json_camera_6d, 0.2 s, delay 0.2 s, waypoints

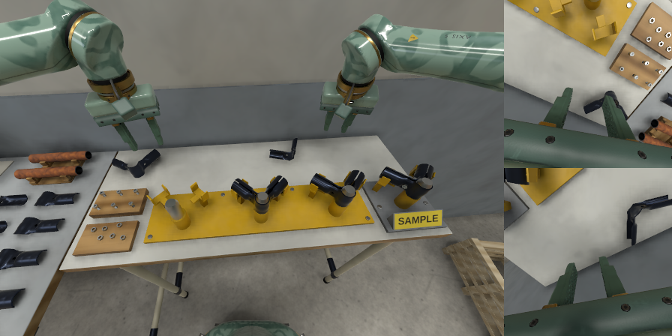R 227 -113 521, 10 48 87, -97 -16 20, 34. L -245 -61 446, -1 64 77, -94 26 -23, 46. Base. Head 0 50. Camera 452, 0 -64 -77
{"right": {"position": [0.227, -0.113, 0.521], "rotation": [-0.232, 0.862, -0.450, -0.968, -0.157, 0.197], "gripper": 0.034}, "left": {"position": [-0.245, -0.061, 0.446], "rotation": [0.349, 0.719, -0.601, -0.937, 0.265, -0.228], "gripper": 0.046}, "base": [0.000, 0.000, 0.000], "head": [0.001, 0.872]}

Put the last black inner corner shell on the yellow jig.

{"right": {"position": [0.226, -0.113, 0.520], "rotation": [-0.240, 0.861, -0.448, -0.966, -0.163, 0.203], "gripper": 0.034}, "left": {"position": [-0.245, -0.061, 0.445], "rotation": [0.347, 0.720, -0.601, -0.938, 0.265, -0.225], "gripper": 0.046}, "base": [-0.004, 0.041, 0.000], "head": [0.002, 0.872]}
